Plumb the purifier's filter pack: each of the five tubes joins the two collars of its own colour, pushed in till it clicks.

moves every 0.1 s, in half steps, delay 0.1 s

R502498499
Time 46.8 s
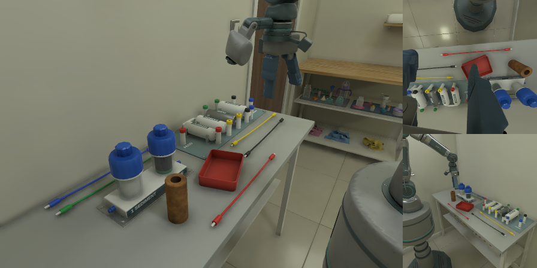C527 R548551411500600501416500446090e600435350

B504498500
B513492500
B525485500
B537477500
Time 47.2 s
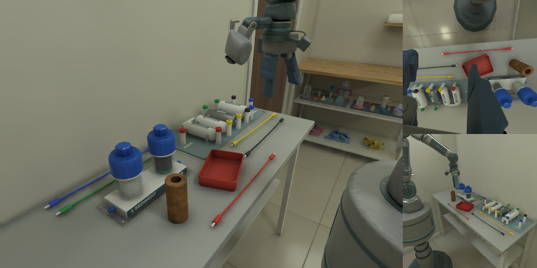C527 R548551415500600501416501446090e599435356

B547472500
B553468499
B556467499
B555467500
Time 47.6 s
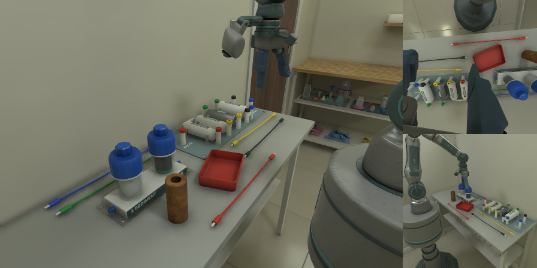C527 R547551440500600501416500447090e599435380

B550470500
B541475500
B531481499
B518489500
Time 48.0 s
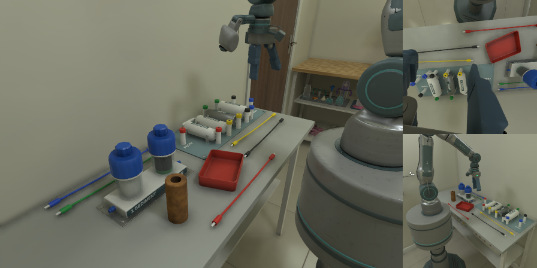C527 R547551461500600500416500447090e599435400

hold
hold
hold
hold
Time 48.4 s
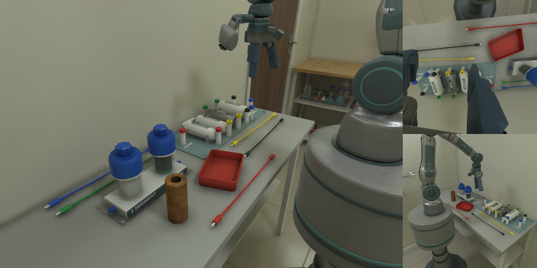C527 R547551462500600501416500446090e599435401

hold
hold
hold
R489500491501496502460
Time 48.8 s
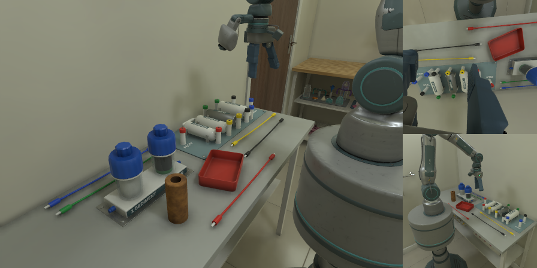C527 R547551462500600500416500446090e598435402

R470504482503490505460
R444508466504482509460
R426510455507476513500
R410512446508472514468
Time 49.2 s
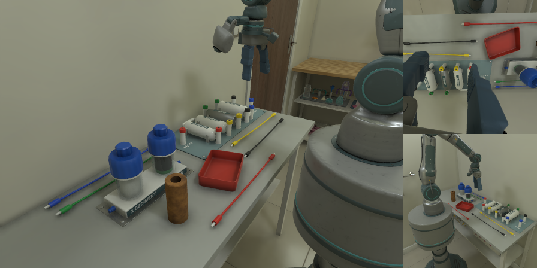C527 R537553457495600503422498437050e597435401

R405514443509470516500
R401514441506468515500
R401514441506468515500
R399514442506468515500
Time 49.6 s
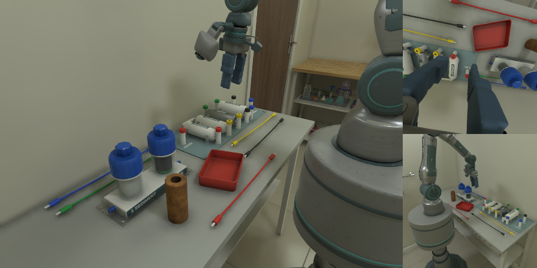C527 R517556445485599506438495422044e591436400

R398514440506466515500
R398514440503466515500
R401514441502466513500
R401514441502466513500
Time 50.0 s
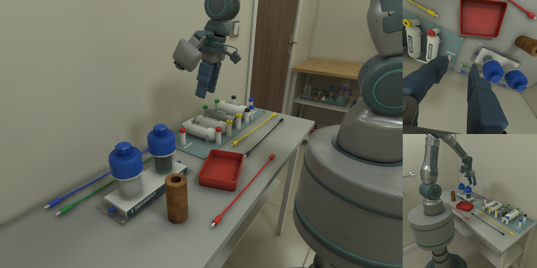C527 R496560433475597505458494410044e581438401

R401514441502466513500
R401514441502466513500
R399514442502466513500
R401514441501466512500
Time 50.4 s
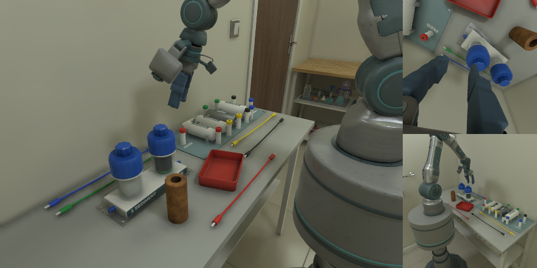C527 R476563421467595500480493402044e568443400

R401514441501466512500
R401514441501466512500
R402514439499466513500
R404516438497466512500
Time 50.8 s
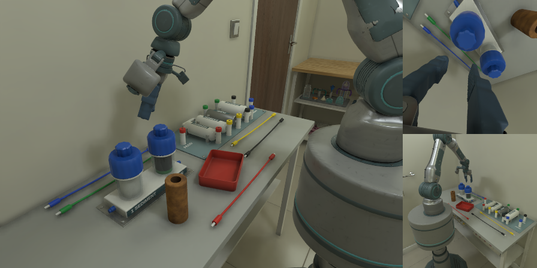C527 R456567409462592493504494400044e555450399

R406518434495466511500
R409522432495466511500
R413524427494466512500
R416528425492466513500
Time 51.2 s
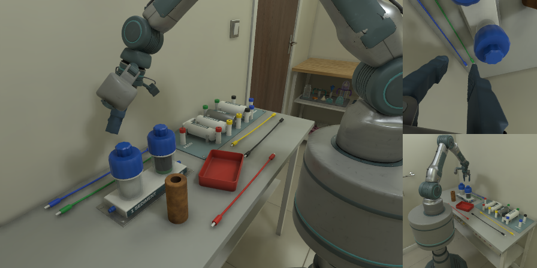C527 R437572396460589481528492404044e541461397

R421530421489466513500
R425534419489466513500
R427534419488466514500
R433534420486466515500
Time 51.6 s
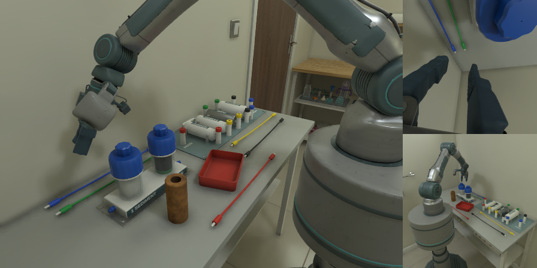C527 R421579379460585465550489414044e528475395

R442532429486470515500
R456524445489476513500
R470514462491484509500
R487504482
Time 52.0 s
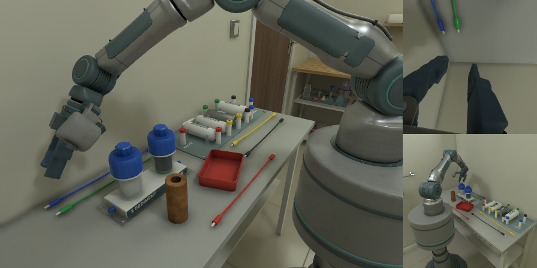C527 R412585368461579452565487425044e520488393

hold
R502496499500500503500
hold
hold
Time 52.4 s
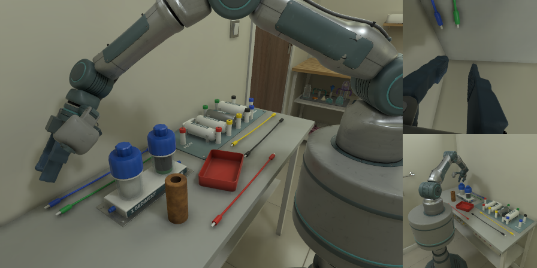C527 R411585367461578451566487426044e519489393

R503496500
hold
hold
R506492501
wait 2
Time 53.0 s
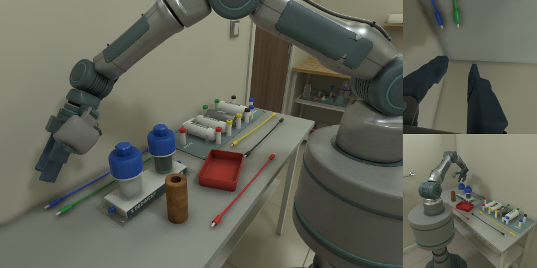C527 R411585367461578451566487426044e520488393

hold
hold
hold
R504498499
R504506499e497518500
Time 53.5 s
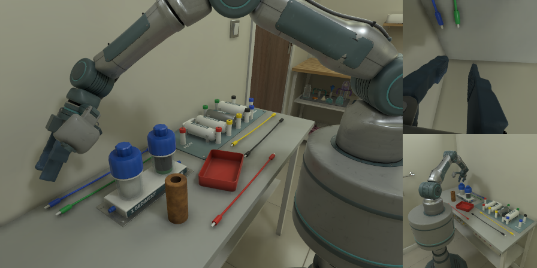C527 R411585367461578451566487426044e520488393

R504522499e497534500
R503542498e496552501
R502552499e493558500
R502554499e493558500
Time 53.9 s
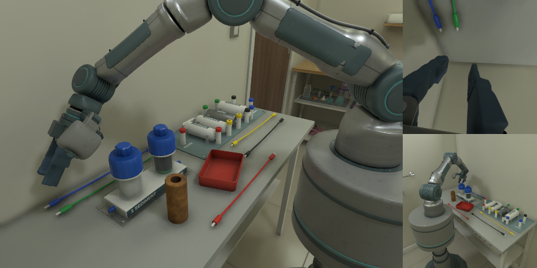C527 R411591367461578451566487426044e520496393

R503544500e496552501
R504538499e497550500
R504530499e500546500
R504518499e500536500
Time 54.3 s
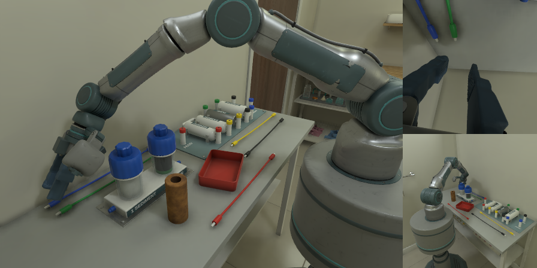C527 R411601367461578451566487426044e520505393

R503504500
hold
hold
hold
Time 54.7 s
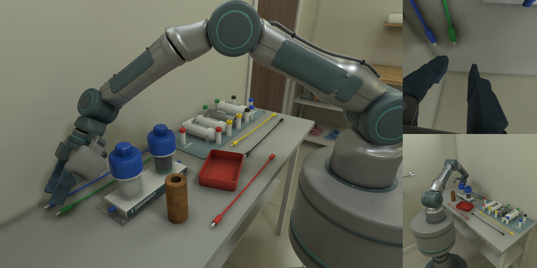C527 R411603367461578451566487426044e520506393

hold
R498506504500504500486
R494518509500508500500
R487534519500514500500
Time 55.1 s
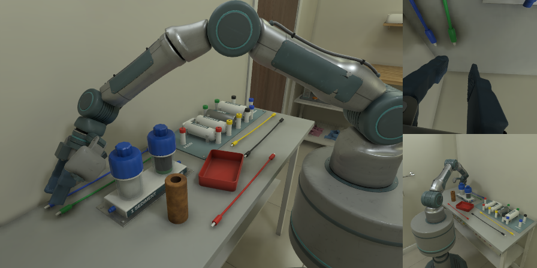C527 R411604368460578452565487425038e519508394

R483542524500518500500
R486538525500516500500
R492528516501512502500
R496512508
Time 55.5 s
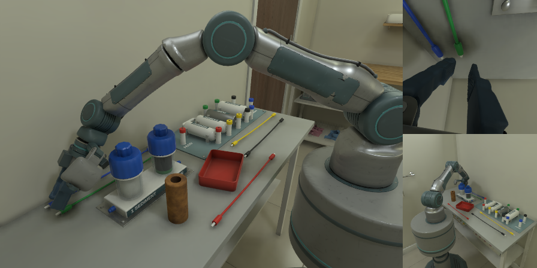C527 R407612372456578456557486419030e517512395

R501502502
R503496500
hold
hold
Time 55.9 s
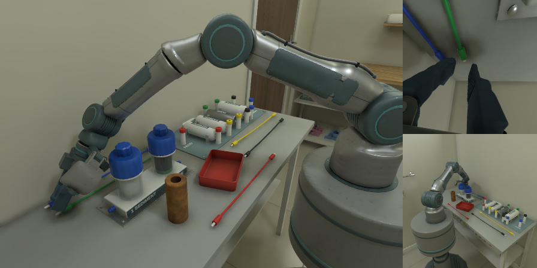C527 R407613373454578457555487418030e517513395

hold
hold
R502498496
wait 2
R503496500
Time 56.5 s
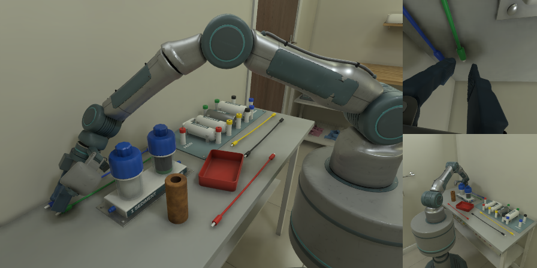C527 R407614372454578457555487418030e517513394

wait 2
R503502500
R502510503
R503518505
R503520505
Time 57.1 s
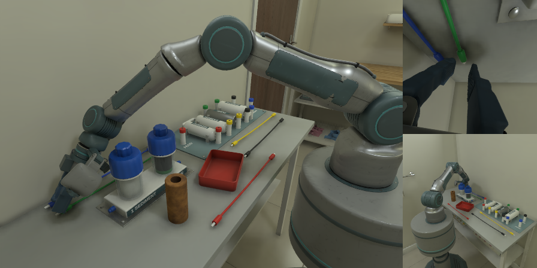C527 R407616373454578457555487418030e516514395

R502518503
R501512502499500498493
R501504502494500495500
R501500502487500492487
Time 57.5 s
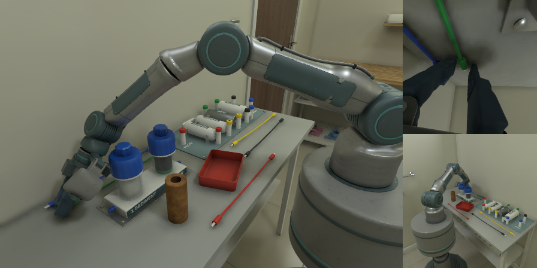C527 R407619374456578456555485418023e515517396

R502498503483500490500
R502500503482500488492
R501500502487500492492
R502500499491500494494
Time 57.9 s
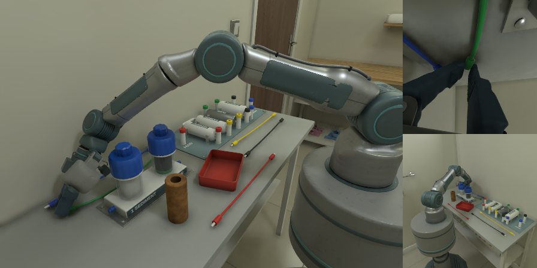C527 R406619374461576447554472420011e513523399

R503500498496500498494
R503500498499500498494
hold
hold
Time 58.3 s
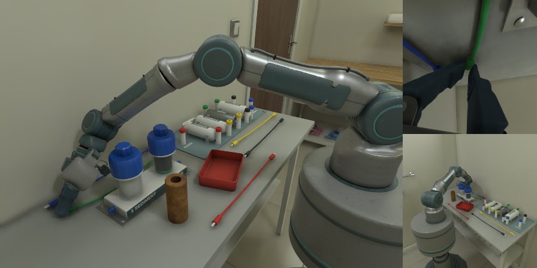C527 R406619374463575446553470421010e513524399

hold
hold
R505484504506500501500
R510466510511496502500
R518434519518492502500
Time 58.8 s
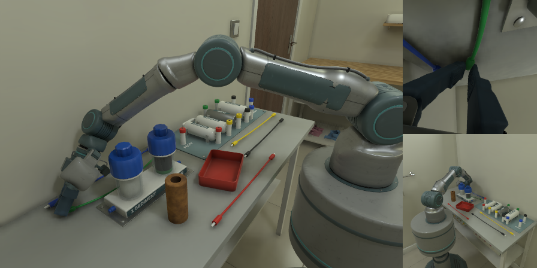C527 R406618375462576447553471420010e514521399

R525412529523490501500
R531398537527488500500
R536396540530486498500
R540396545530486498500
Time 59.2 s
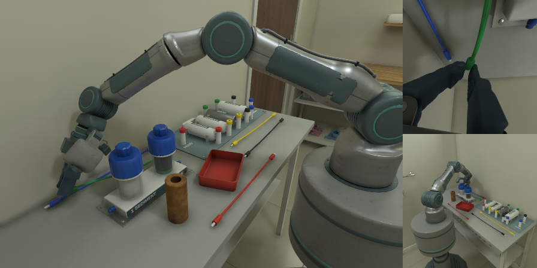C527 R411601381465583458559485421010e521505398

R545398549529486496500
R551402554526486496500
R555406556526486496500
R560410560525486494500
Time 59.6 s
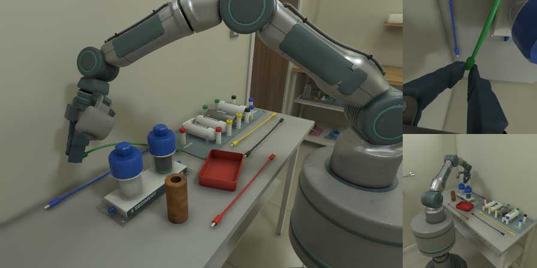C527 R420582391469591471567499426010e531491398

R563414561523486494500
R567418563523488494500
R573424564520488493500
R577428566520488493500
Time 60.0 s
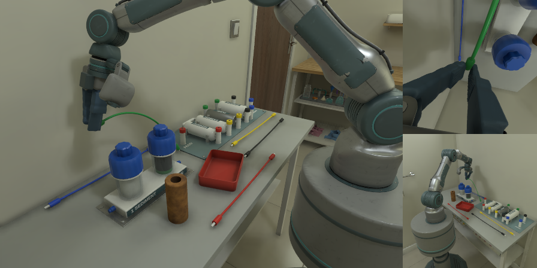C527 R432565403474595484573508432010e542479400

R581434568519490492500
R583438568517492493500
R586444569516492491500
R591450568513492491500
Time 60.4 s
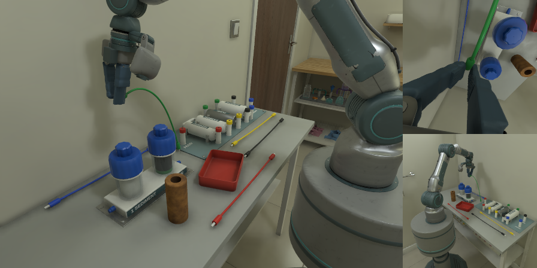C527 R448553417479597493578513439010e554470401

R592454567513494491500
R597460566511496492500
R599464567511496492500
R603472564511498492500
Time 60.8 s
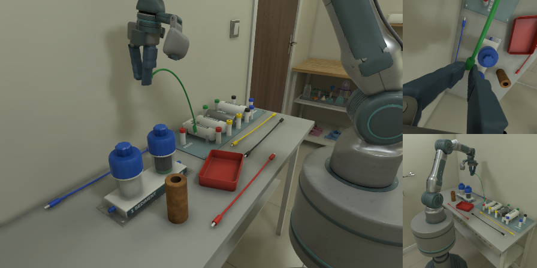C527 R466545431484599500581514443010e567462402

R604476563511500492500
R606482559509500491500
R606486559507502493500
R608492558507502493500
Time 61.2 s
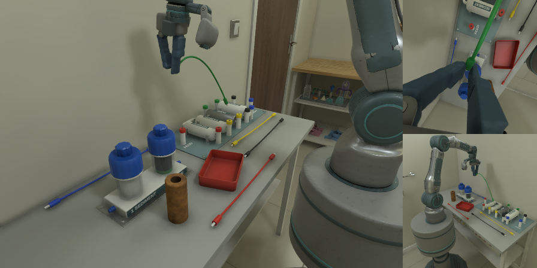C527 R486541443488599507582514444010e581457402

R610496557507504493500
R610502554505504494500
R610506554505506494500
R610508554504506495500
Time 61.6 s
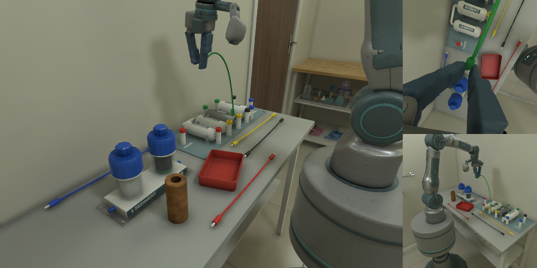C527 R508541455491599510581513443010e592454400

R611510551504506495500
R609516550504508495500
R608520548504508495500
R608524548502508496500
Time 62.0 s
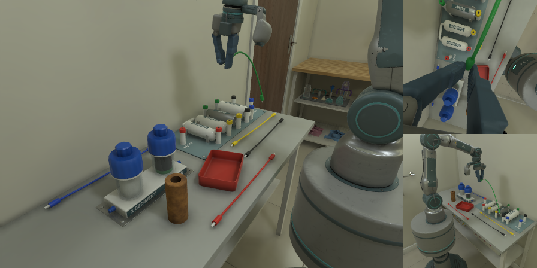C527 R529544466495599513578512439010e601453397

R607526546502508499500
R606532545499508498500
R602540540496508501500
R595554530491508501500
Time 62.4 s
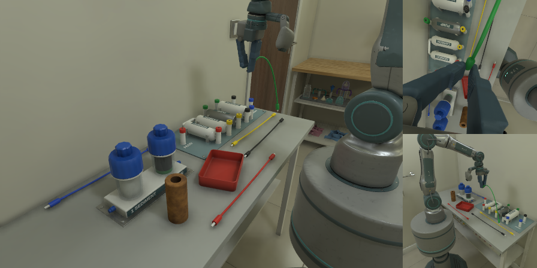C527 R550550475495599512575511435010e605452396

R586568517488508504500
R568582498482506506500
R548592481477504506500
R524598461472502505500
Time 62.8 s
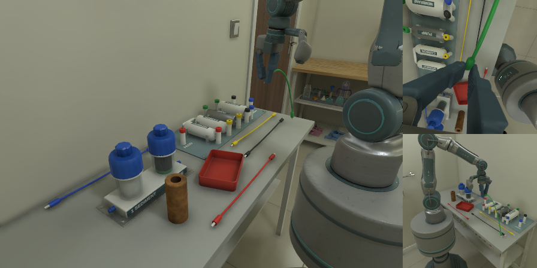C527 R566565478492600502572507431010e603453404

R506598447469502508500
R491596435466502507500
R480592428466500507500
R472588424466498507500
